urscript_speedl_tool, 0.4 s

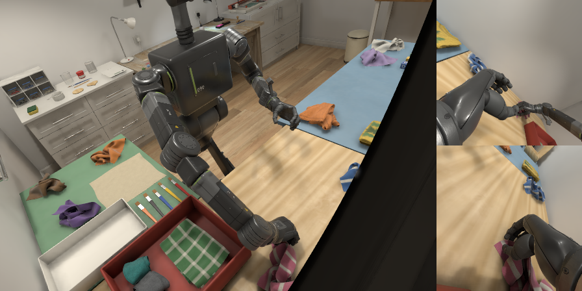R 69 803 435, 2 100 2, 80 -3 61, 12, tips 15 33 124, 21 59 125, 4 60 125, -13 59 122, -28 61 109. L 159 609 819, -34 0 -94, -94 0 34, 45, tips 15 -17 124, 21 -77 126, 4 -77 126, -12 -77 122, -27 -79 109. Base. Camera 1619, -11 64 76, 99 17 0

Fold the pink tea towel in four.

speedl(in_tool([-0.001, 0.000, 0.001, 0.00, 0.00, 0.00]), a=5) # right
rq_move(255) # right
set_thumb([0.005, 0.047, -0.017]) # right
set_index([-0.002, -0.026, -0.008]) # right
set_middle([0.000, -0.020, -0.006]) # right
set_ring([0.000, -0.008, 0.000]) # right
set_little([0.000, -0.007, 0.000]) # right
speedl(in_tool([0.000, 0.000, 0.000, 0.00, 0.00, 0.00]), a=5) # left
rq_move(136) # left
set_thumb([0.000, 0.000, 0.000]) # left
set_index([0.000, 0.000, 0.000]) # left
set_middle([0.000, 0.000, 0.000]) # left
set_ring([0.000, 0.000, 0.000]) # left
set_little([0.000, 0.000, 0.000]) # left
set_base([0.000, 0.000, 0.000])
